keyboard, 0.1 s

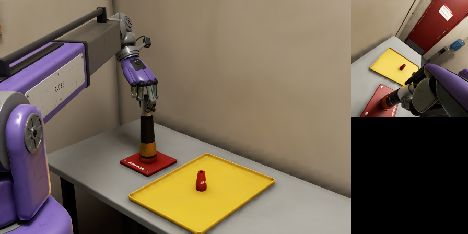R -86 503 1282, 0 100 0, 59 0 -81, 25, tips 15 26 122, 24 66 123, 6 66 122, -8 28 65, -16 31 56. Base. Camera 1483, 0 39 92, 100 1 0

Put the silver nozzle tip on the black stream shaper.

> f1 q3 x1 thumb -1 -5 1 index 0 3 1 middle 0 2 1
